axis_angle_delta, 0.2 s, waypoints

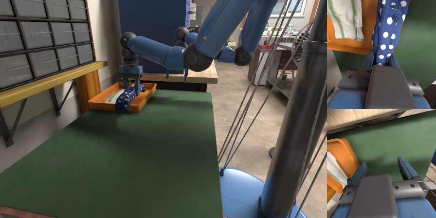R 464 -146 870, 10 3 -99, -96 -25 -10, 90. L 574 130 851, 2 1 -100, -97 -23 -2, 41. Base. Camera 88 802 1129, 40 -82 -41, -90 -43 -1

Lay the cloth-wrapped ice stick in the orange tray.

right position: 0.0 0.0 0.0; rotation: 1.00 -0.02 0.03 0.1
left position: 2.1 -5.0 0.2; rotation: 0.05 -0.65 0.76 0.7; gripper: 2.8
base: 0.0 0.0 0.0
